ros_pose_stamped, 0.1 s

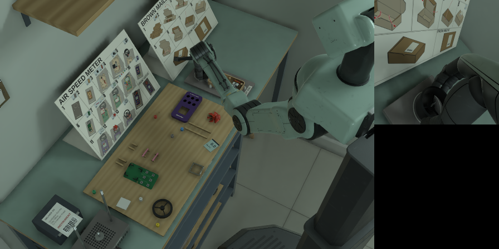R 757 -190 826, -2 -3 -100, 69 -73 1, 58, tips 21 16 149, 30 93 150, 8 93 149, -13 52 67. Base. Camera -284 667 2288, 47 -35 -81, -61 -79 -1
pose: {position: {x: 0.7572, y: -0.1903, z: 0.8257}, orientation: {x: 0.929, y: 0.370, z: -0.016, w: 0.011}}
gripper: {position: 0.0578}
thumb: {thumb_x: 0.0207, thumb_y: 0.0161, thumb_z: 0.1485}
index: {index_x: 0.0303, index_y: 0.0932, index_z: 0.1498}
middle: {middle_x: 0.0079, middle_y: 0.0929, middle_z: 0.1492}
ring: {ring_x: -0.0135, ring_y: 0.0516, ring_z: 0.0673}
base: {forward: 0.0000, left: 0.0000, turn_left: 0.000}

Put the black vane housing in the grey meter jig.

pose: {position: {x: 0.7575, y: -0.1910, z: 0.8236}, orientation: {x: 0.929, y: 0.370, z: -0.014, w: 0.011}}
gripper: {position: 0.0428}
thumb: {thumb_x: 0.0203, thumb_y: 0.0297, thumb_z: 0.1471}
index: {index_x: 0.0294, index_y: 0.0869, index_z: 0.1489}
middle: {middle_x: 0.0081, middle_y: 0.0866, middle_z: 0.1488}
ring: {ring_x: -0.0135, ring_y: 0.0517, ring_z: 0.0674}
base: {forward: 0.0001, left: 0.0000, turn_left: 0.000}
